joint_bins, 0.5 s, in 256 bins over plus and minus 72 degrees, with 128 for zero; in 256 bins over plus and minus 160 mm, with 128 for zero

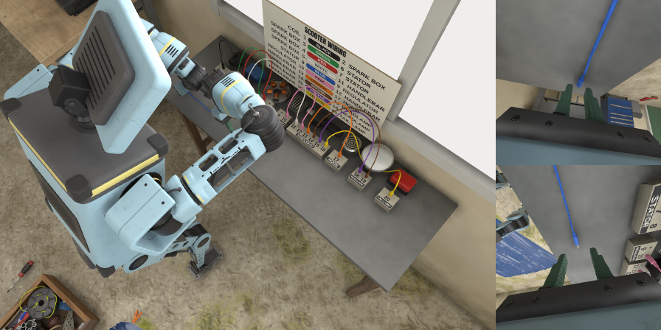R joints 117 10 -113 95 91 -86 -6, 445 -71 73, 0 -31 -95, 100 0 0, 44. L joints 115 23 -126 101 79 -95 -9, 443 255 32, -1 65 -76, -100 -1 0, 23. Torso joints 450. Base. Camera 79 -636 1189, 23 35 -91, 70 -71 -10

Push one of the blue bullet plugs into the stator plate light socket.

128 128 128 128 128 128 128 101 124 127 127 125 125 130 128 41 128 128 128 128
